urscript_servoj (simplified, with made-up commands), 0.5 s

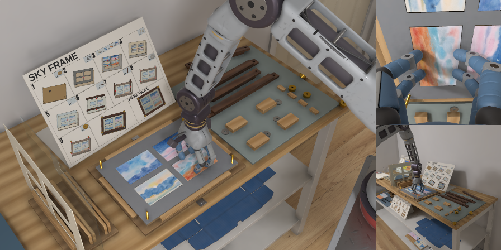R joints 6 58 104 0 18 14, 715 -53 836, 0 0 -100, 94 -34 0, 46, tips 18 -31 146, 18 31 146, -18 31 146, -18 -31 146. Torso joints 560. Base. Camera 273 751 1919, 35 -60 -72, -86 -50 0
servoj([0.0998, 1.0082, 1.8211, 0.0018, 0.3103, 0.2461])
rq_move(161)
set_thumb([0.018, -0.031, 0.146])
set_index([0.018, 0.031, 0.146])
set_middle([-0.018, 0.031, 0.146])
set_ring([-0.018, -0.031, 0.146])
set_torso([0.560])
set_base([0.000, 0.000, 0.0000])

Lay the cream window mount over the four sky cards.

rq_move(137)
set_thumb([0.018, -0.038, 0.146])
set_index([0.018, 0.038, 0.146])
set_middle([-0.018, 0.039, 0.146])
set_ring([-0.018, -0.038, 0.147])
set_base([0.000, 0.000, -0.0002])
